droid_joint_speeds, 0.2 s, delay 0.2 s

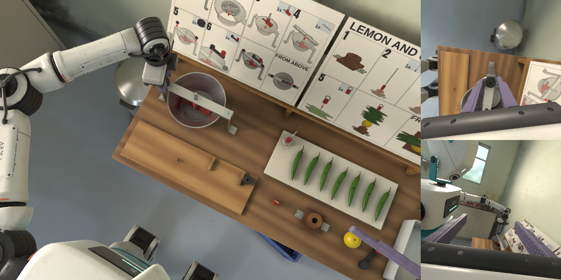R joints 23 55 29 107 -36 91 -43, 330 -268 1265, 9 99 -7, 98 -8 16, 128. L joints 89 37 -90 74 -90 89 147, 560 247 923, 0 0 -100, 94 34 0, 35. Torso joints 365. Base. Camera 283 -59 1915, 19 11 -97, 51 -86 0

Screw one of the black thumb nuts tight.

[0.00, 0.00, 0.00, 0.00, 0.00, 0.00, 0.00, 0.00, 0.00, 0.00, 0.00, 0.00, 0.00, 0.00, 0.00, 1.00, 0.000, 0.000, 0.000, 0.00]
